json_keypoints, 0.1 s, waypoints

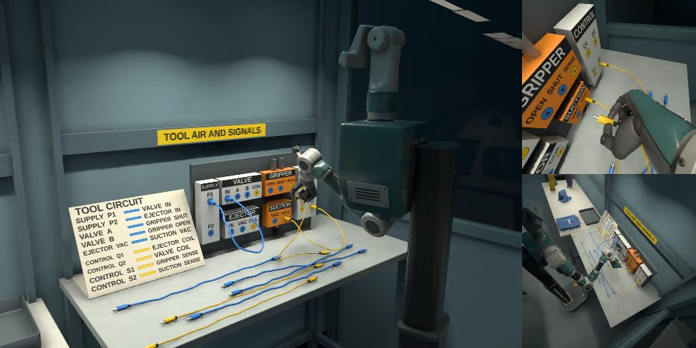R 519 -351 211, 60 15 -79, -22 -91 -34, 1, tips 18 34 106, 18 57 108, 7 45 63, -10 43 56, -22 41 51. Base. Camera -340 1050 661, 58 -79 -21, -81 -59 1
{"arm": {"points": [447.7, -369.8, 305.8, 521.8, -341.5, 215.1, 517.2, -361.1, 207.7], "thumb": [18.1, 34.5, 105.8], "index": [18.4, 57.1, 107.7], "middle": [6.8, 44.6, 62.9], "ring": [-9.9, 43.1, 55.8], "little": [-21.7, 41.4, 51.1]}, "base": [0.0, 0.0, 0.000]}

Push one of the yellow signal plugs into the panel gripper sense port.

{"arm": {"points": [484.4, -452.2, 308.3, 560.5, -425.6, 218.8, 556.1, -444.2, 211.9], "thumb": [20.4, 52.9, 94.4], "index": [23.3, 37.9, 94.3], "middle": [6.9, 44.7, 62.9], "ring": [-10.1, 43.3, 55.6], "little": [-21.1, 41.0, 51.4]}, "base": [-0.1, 0.0, 0.000]}
